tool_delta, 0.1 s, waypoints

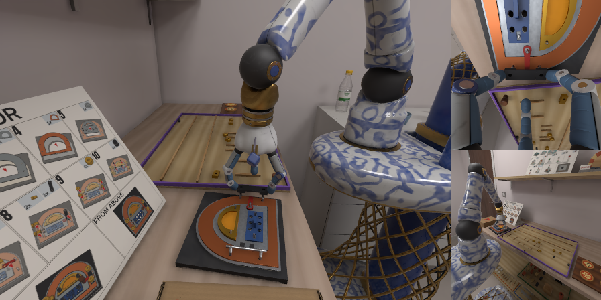R 67 290 460, 2 99 12, -77 -6 63, 69, tips 0 -46 146, 39 23 146, -31 18 145. Base. Camera 348, 0 42 91, 100 -1 0

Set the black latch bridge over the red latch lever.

R502501502500501500486t500507499i493492498m500500500 B500499500
